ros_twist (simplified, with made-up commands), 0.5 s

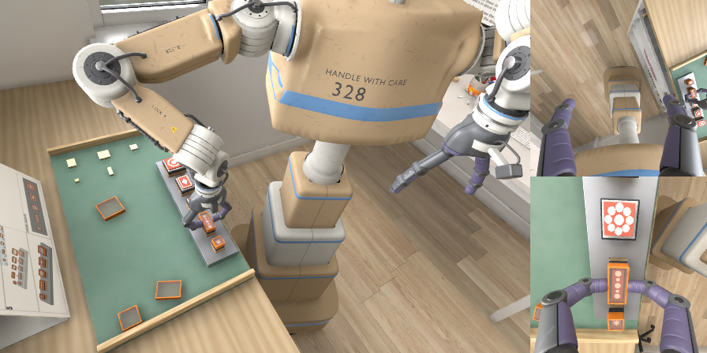R 202 -358 47, 0 0 -100, -43 90 0, 19, tips 0 -19 127, 0 17 128. L 345 37 385, 0 0 -100, 0 -100 0, 126, tips 0 75 146, 0 -74 147. Base. Camera 670 -359 767, -66 17 -74, 10 98 15

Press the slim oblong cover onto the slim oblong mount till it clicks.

right_twist: {linear: {x: 0.001, y: -0.002, z: 0.025}, angular: {x: 0.00, y: 0.00, z: 0.00}}
right_gripper: {position: 0.028}
right_thumb: {thumb_x: 0.000, thumb_y: -0.040, thumb_z: 0.014}
right_index: {index_x: 0.000, index_y: 0.055, index_z: 0.026}
left_twist: {linear: {x: 0.001, y: -0.002, z: -0.001}, angular: {x: 0.00, y: 0.00, z: 0.00}}
left_gripper: {position: 0.126}
left_thumb: {thumb_x: 0.000, thumb_y: 0.000, thumb_z: 0.000}
left_index: {index_x: 0.000, index_y: 0.000, index_z: 0.000}
cmd_vel: {linear: {x: 0.000, y: 0.000}, angular: {z: 0.000}}
